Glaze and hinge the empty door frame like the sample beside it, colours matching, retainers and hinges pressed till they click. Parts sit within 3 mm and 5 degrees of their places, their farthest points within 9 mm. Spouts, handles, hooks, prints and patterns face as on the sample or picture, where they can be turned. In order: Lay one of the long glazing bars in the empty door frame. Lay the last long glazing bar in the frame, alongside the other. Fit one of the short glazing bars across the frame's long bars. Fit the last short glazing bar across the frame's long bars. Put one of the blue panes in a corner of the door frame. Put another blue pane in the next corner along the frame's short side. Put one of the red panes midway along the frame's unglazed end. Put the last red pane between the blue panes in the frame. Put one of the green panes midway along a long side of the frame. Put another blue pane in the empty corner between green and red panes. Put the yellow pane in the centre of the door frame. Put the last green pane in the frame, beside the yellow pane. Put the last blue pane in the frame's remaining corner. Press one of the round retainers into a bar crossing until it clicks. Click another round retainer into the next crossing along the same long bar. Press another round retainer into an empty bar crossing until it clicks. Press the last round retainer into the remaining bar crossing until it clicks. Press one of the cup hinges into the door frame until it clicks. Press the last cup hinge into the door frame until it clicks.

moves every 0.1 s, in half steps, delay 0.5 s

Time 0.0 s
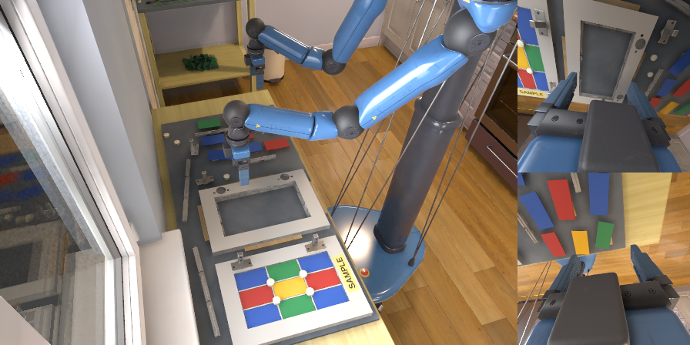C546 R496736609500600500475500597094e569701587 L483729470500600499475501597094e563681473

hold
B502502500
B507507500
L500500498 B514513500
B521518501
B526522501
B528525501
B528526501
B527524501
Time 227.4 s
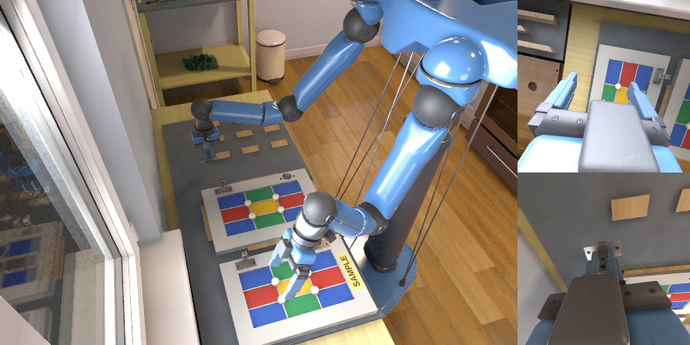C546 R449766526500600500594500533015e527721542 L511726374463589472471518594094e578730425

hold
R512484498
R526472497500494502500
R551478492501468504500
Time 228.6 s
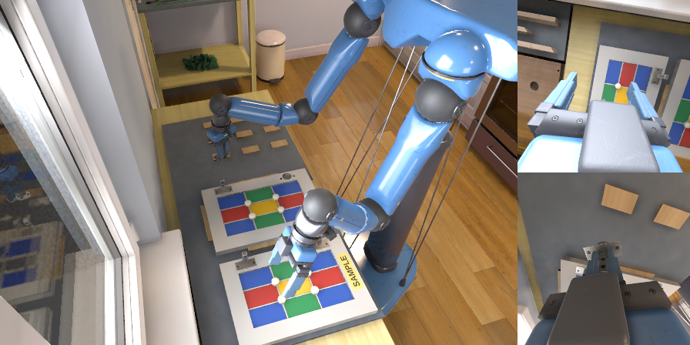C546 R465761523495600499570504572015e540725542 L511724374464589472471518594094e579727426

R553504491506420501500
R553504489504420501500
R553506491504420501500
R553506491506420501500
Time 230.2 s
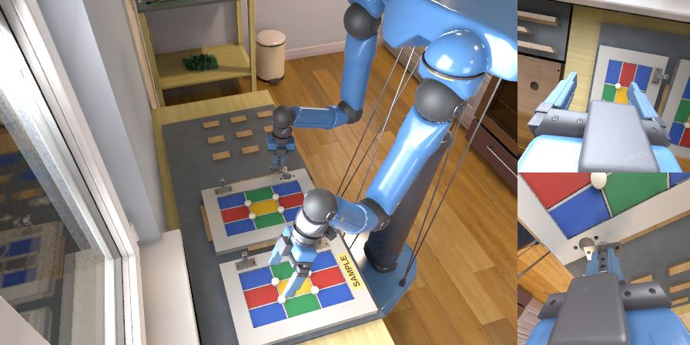C546 R518768514495600498401495491015e584734555 L511724374464589472471518594094e579727426

hold
R500504500
R500512500
R502516502
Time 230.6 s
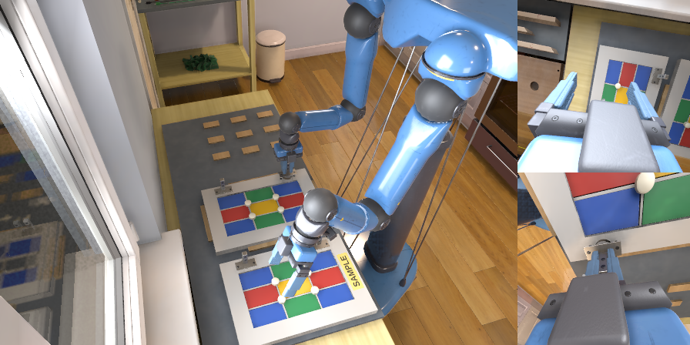C546 R524773513500600501404500473015e587734557 L511724374464589472471518594094e579727426

R502516502
R500518500
R500522500
R500524500
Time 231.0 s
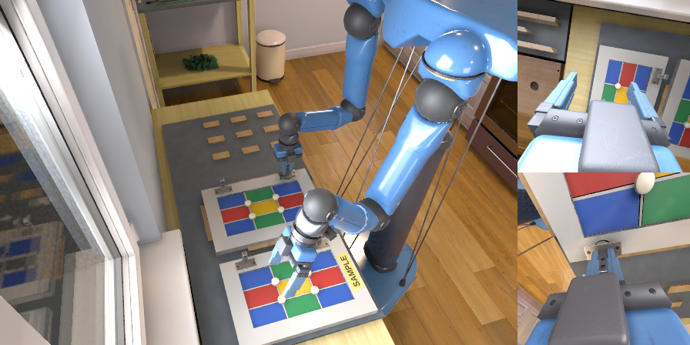C546 R524773513500600501404500473015e587734557 L511724374464589472471518594094e579727426

R500534500
R502534500500500500500
R502532502
R502520500
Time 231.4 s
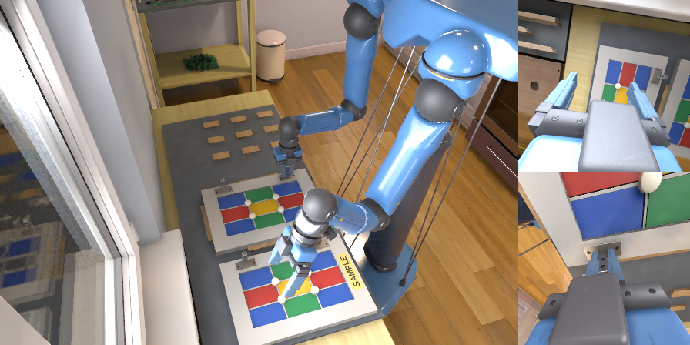C546 R524777513500600501404500473015e588734558 L511724374464589472471518594094e579727426

R502508500
R502504500
hold
hold
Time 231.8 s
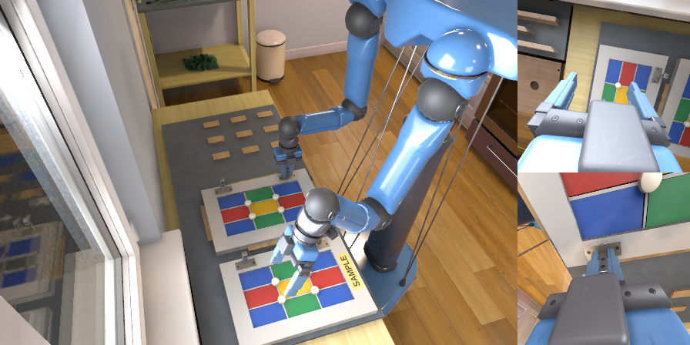C546 R524777513500600500404500473015e588734558 L512724374463589472471517594094e579726426

hold
R500502500500500500519
R500500500
hold
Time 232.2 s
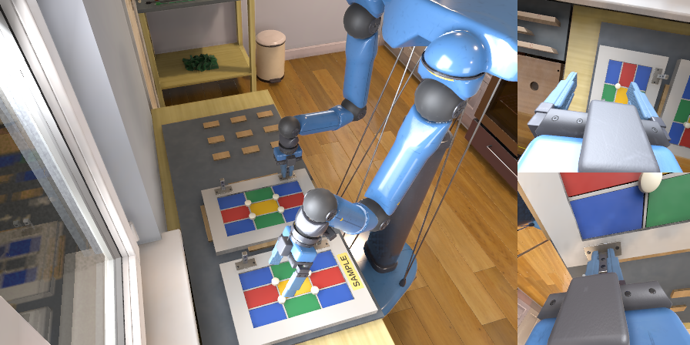C546 R524777513500600501404500473015e588734558 L511724374464589472471518594094e579727425

hold
hold
hold
hold
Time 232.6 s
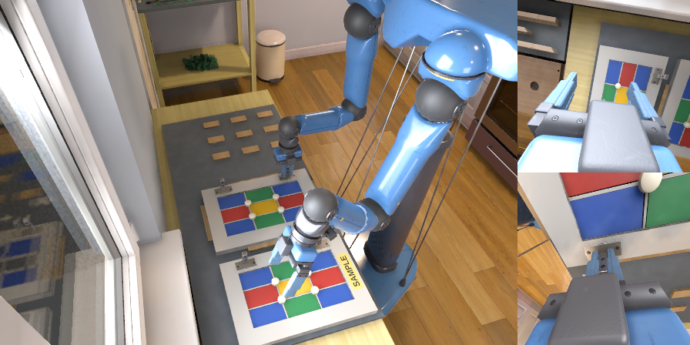C546 R524777513500600501404500473018e588734558 L511724374463589472471518594094e579727425

R500482500498500502500
R498458498493500507540
R495428495486502521540
R489406496480508531540
R471402508482518524540
R447414523489530515540
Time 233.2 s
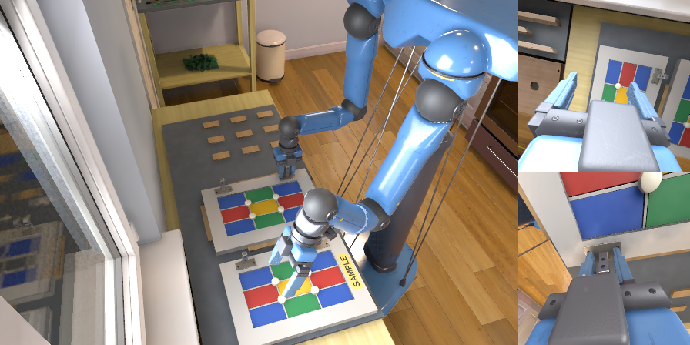C546 R524777513499600500404500473034e588734558 L511724374464589472471518594094e579727425

R419448533494540509500
R398480543495548505500
R392492550495552503500
R392496552492554502500
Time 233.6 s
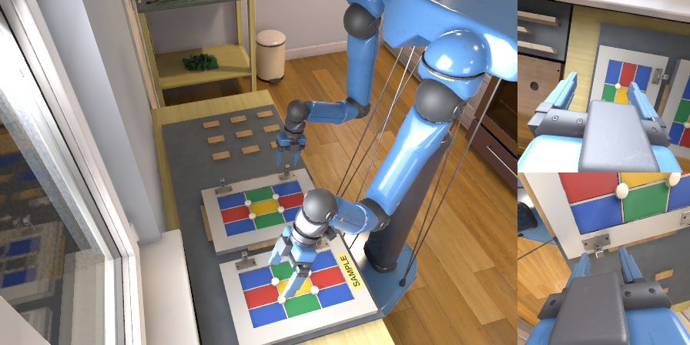C546 R522760513483598490404481478062e592733561 L511724374464589472471518594094e579727426

R394496552492554500500
R394496550493550497500
R400502549494544491500
R409510545497538484500
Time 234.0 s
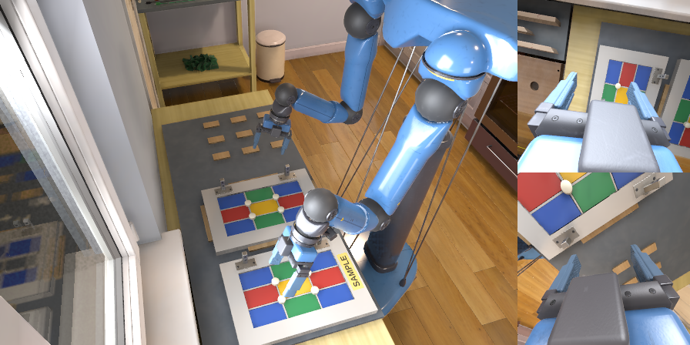C546 R503750521474596491404475511094e584734554 L511724374464589472471517594094e579727426

R439518531499524484500
R470522514501512485500
R493516504
hold
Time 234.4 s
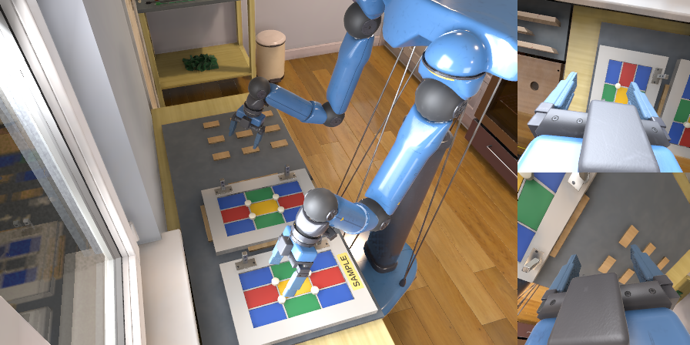C546 R480749532473596495415479548094e566733549 L511724374463589472471518594094e579727426

R502500500500500500500
hold
R500500500
hold
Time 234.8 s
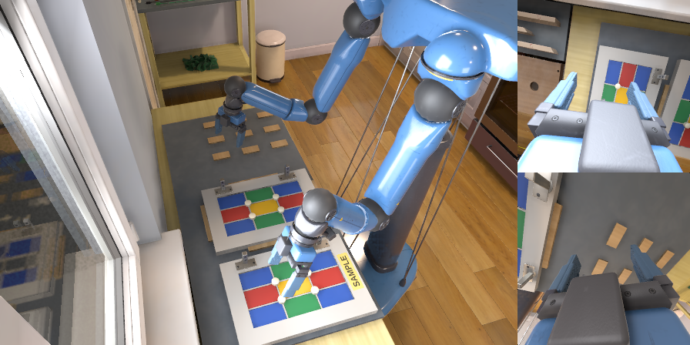C546 R468753538485599498422489561094e550729548 L511724374464589472471518594094e579727426

hold
hold
hold
hold
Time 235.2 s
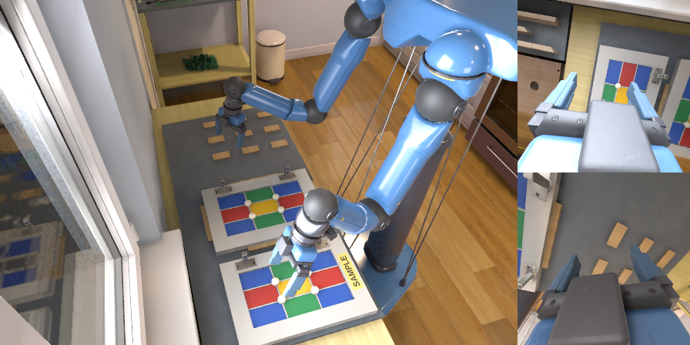C546 R469754538485599498422489561094e550729548 L511724374463589472471518594094e579727426

hold
hold
hold
hold
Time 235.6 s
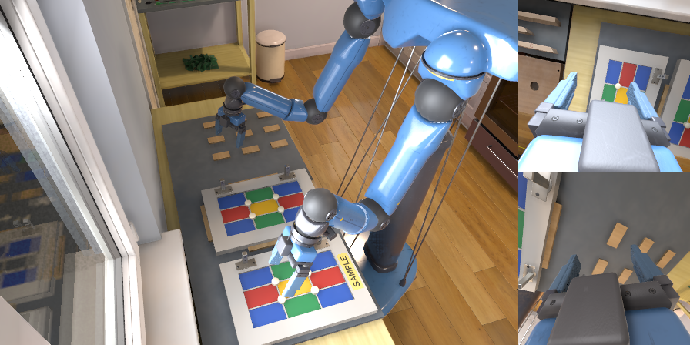C546 R469754538485599498422489561094e550729548 L511724374464589472471518594094e579727426

hold
hold
hold
hold
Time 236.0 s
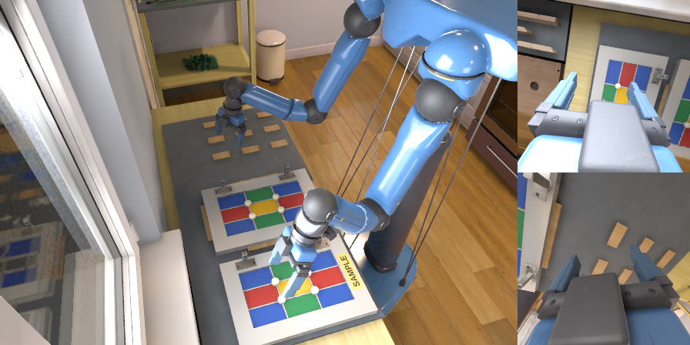C546 R469754538485599498422489561094e550729548 L511724374464589472471518594094e579727426

hold
hold
hold
hold
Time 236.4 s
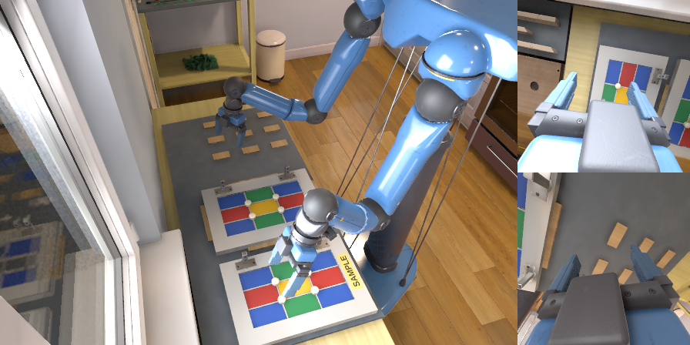C546 R469754538485599498422489561094e550729548 L511724374464589472471518594094e579727426

done
